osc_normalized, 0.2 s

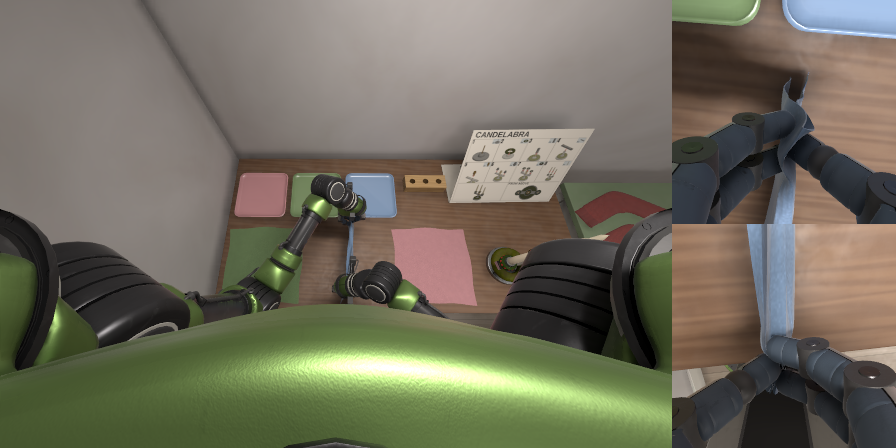R 173 -42 131, 1 -2 -100, -3 -100 2, 0, tips 0 -11 144, 12 -1 145, -12 2 145. L 415 -50 130, 1 1 -100, -3 -100 -1, 0, tips 0 8 144, 12 -2 146, -12 -1 146. Base. Head 0 69. Camera 88 -1 937, 36 0 -93, 0 -100 0

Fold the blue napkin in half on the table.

[0.040, -0.115, 0.057, -0.025, -0.026, 0.121, 1.00, 0.000, 0.000, 0.000, 0.000, 0.000, 0.000, 0.000, 0.000, 0.000, 0.035, 0.026, 0.059, -0.028, -0.016, 0.135, 1.00, 0.000, 0.000, 0.000, 0.000, 0.000, 0.000, 0.000, 0.000, 0.000, 0.000, 0.000, 0.000, 0.000, 0.000]
